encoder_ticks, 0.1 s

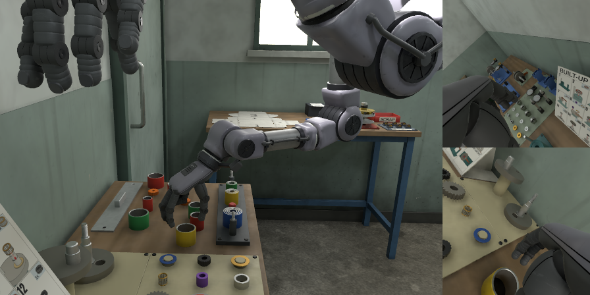R joints -13 1 103 -3 -51 4, 412 -281 65, 3 -1 -100, 100 -6 3, 63, tips 15 8 124, 24 86 125, 5 86 125, -11 40 66, -27 38 59. L joints 59 -7 79 144 110 -146, 679 185 465, 0 0 -100, -65 -76 0, 96, tips 15 12 123, 26 -105 124, 5 -106 125, -16 -106 122, -40 -102 103. Torso joints 603. Base. Camera 731 492 484, -45 -85 -27, -88 47 2
1899,2054,3221,2019,1464,2098,63,15,8,124,24,86,125,5,86,125,-11,40,66,-27,38,59,2716,1966,2942,3687,3294,390,96,15,12,123,26,-105,124,5,-106,125,-16,-106,122,-40,-102,103,603,0,0,2048

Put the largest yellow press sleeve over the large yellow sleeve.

1900,2054,3213,2018,1472,2098,59,15,10,124,24,85,125,5,85,125,-11,40,66,-27,38,59,2716,1966,2942,3687,3294,390,96,15,12,123,26,-105,124,5,-106,125,-16,-106,122,-40,-102,103,603,0,0,2048
